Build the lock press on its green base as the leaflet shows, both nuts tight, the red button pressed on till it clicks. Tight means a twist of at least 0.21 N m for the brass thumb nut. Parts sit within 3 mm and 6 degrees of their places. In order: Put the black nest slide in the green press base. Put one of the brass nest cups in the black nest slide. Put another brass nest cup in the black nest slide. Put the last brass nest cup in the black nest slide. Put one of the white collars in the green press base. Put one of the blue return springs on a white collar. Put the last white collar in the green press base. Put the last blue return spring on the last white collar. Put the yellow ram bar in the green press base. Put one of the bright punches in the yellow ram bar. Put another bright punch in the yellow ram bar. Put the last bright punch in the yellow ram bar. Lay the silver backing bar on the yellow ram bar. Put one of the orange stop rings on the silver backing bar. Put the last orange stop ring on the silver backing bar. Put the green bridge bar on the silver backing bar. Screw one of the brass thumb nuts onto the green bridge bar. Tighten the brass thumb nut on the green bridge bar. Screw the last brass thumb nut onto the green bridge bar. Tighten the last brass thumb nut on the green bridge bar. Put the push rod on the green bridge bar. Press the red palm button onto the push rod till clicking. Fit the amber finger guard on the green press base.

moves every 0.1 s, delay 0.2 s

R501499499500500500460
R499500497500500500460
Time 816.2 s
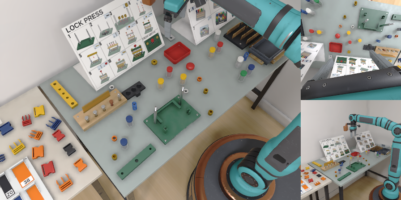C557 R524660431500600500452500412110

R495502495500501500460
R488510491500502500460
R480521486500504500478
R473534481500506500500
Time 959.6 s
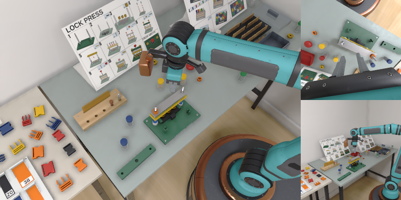C557 R525695391500600499479499402034

R550517555501511499500
R549523554501511499500
R546532550501510499500
R542542545501510499500
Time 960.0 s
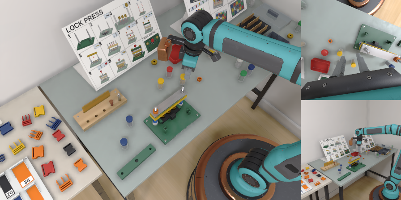C557 R540699409500600499468499405034

R534551537501509500500
R526558527501508500500
R517556518501506500500
R510546509501504499500
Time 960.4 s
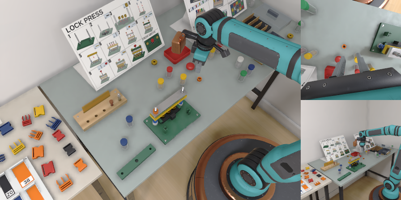C557 R554710423500600499457499410034

R505531504501503499500
hold
hold
R501501499
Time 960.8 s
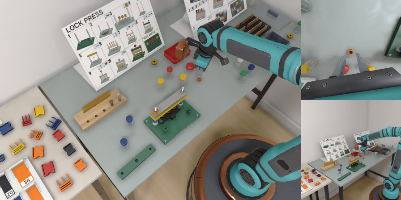C557 R558726428500600499452499412034

hold
hold
hold
hold
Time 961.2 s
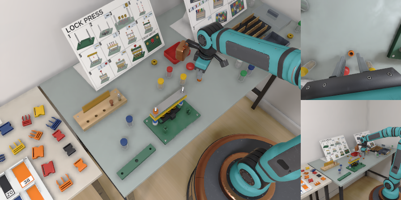C557 R558727428500600500451500413034

R500499499
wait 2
R500503499
R499507499
R499514499
R499519499
R500519500
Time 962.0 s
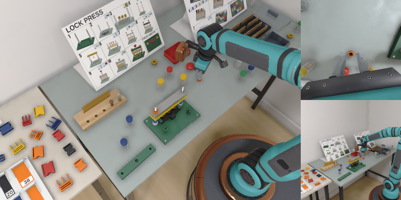C557 R558729428500600500451500413034

R500516500
R500510500
hold
R501502499
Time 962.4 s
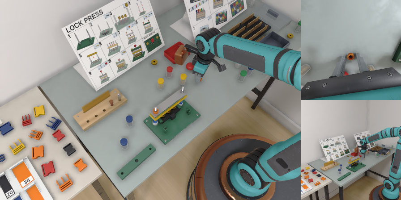C557 R557735428500600500451500413034

hold
R501500499500500500466
R500499499
hold
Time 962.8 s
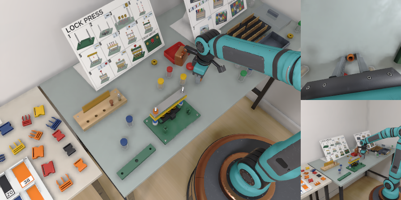C557 R557736428500600500451500413034

hold
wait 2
R501491499
R500482498
R497465494
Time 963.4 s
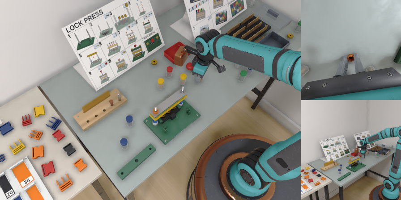C557 R557736428500600500451500413020

R492451488
R485441478500499500500
R479439469
R474442460
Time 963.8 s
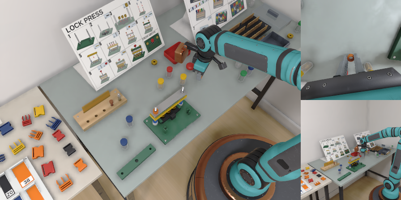C557 R556728427500600500451500413020

R469447454
R466452450
R464456448
R464462447
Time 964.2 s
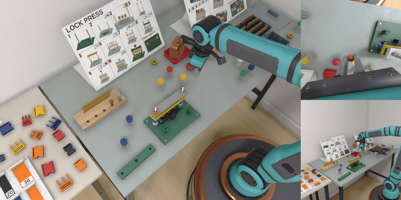C557 R549710416501600500452501412020

R466470449
R473483459
R482496472499499501500
R490502485
